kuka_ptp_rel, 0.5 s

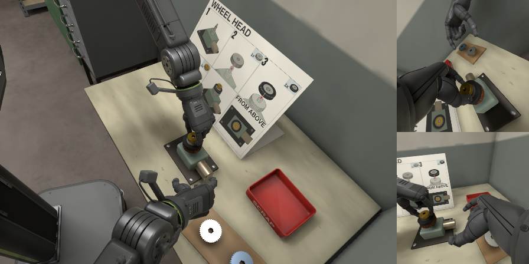R joints 15 66 -35 127 42 -37 81, 466 -170 943, 11 70 -71, 99 -16 0, 45, tips 12 0 104, 13 79 105, 5 37 62, -8 34 55, -18 33 50. L joints 101 18 -125 95 100 -22 -1, 499 -39 914, 1 1 -100, -31 95 1, 14, tips 12 -20 104, 13 -57 105, 6 -36 56, -8 -34 50, -18 -33 45. Torso joints 741. Base. Camera 374 -377 1458, 21 53 -82, 96 -25 9

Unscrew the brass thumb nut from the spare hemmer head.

R: PTP_REL {A1 -0.36, A2 -0.06, A3 -0.01, A4 -0.04, A5 -0.43, A6 0.25, A7 0.10}
R: GRIP(44.7)
L: PTP_REL {A1 -8.81, A2 -0.28, A3 12.80, A4 7.89, A5 -43.17, A6 -39.39, A7 73.97}
L: GRIP(0.0)
L: SET_thumb({thumb_x 1.1, thumb_y 0.5, thumb_z -0.3})
L: SET_middle({middle_x 0.0, middle_y -1.1, middle_z -3.1})
L: SET_ring({ring_x 0.2, ring_y -0.9, ring_z -3.6})
L: SET_little({little_x -0.1, little_y -1.1, little_z -1.9})
SET_torso({t1 2.3})
